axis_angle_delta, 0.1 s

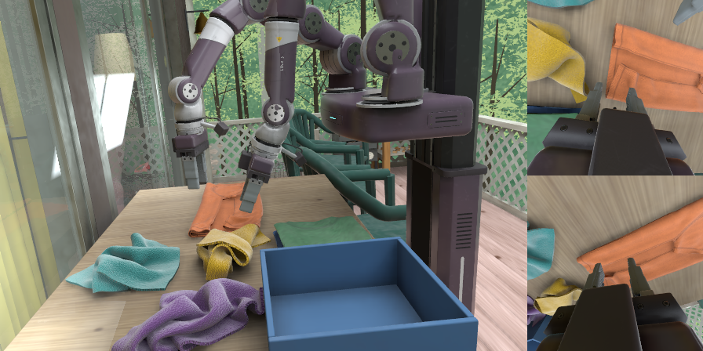R 489 25 111, -1 -3 -100, -27 -96 4, 45. L 370 117 74, 38 -9 -92, -2 -100 9, 45. Base. Camera 357 1016 373, -3 -97 -26, -100 5 -8

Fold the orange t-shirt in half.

right position: 0.6 3.1 -0.8; rotation: -0.05 -0.07 1.00 5.5
left position: 0.0 0.0 0.0
base: 0.0 0.0 0.0
